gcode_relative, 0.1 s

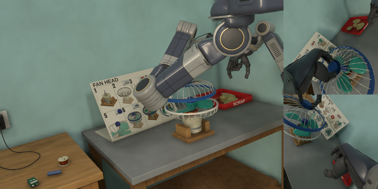R 416 -153 226, 1 1 -100, 86 51 1, 37, tips 15 11 124, 15 82 125, 6 44 74, -10 40 66, -21 39 60. L 442 127 266, 1 0 -100, -94 34 -1, 33, tips 16 -22 124, 25 -70 126, 6 -71 125, -10 -43 56, -22 -42 51. Base. Camera -560 848 541, 86 -43 -25, -47 -87 -12

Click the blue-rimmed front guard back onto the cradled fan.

T1 G91 G1 X-0.1 Y-5.0 Z0.1 A-0.2 B0.4 C-0.3 S36.7
T2 G91 G1 X-0.4 Y-4.7 Z-9.8 A0.0 B0.0 C0.0 S18.5
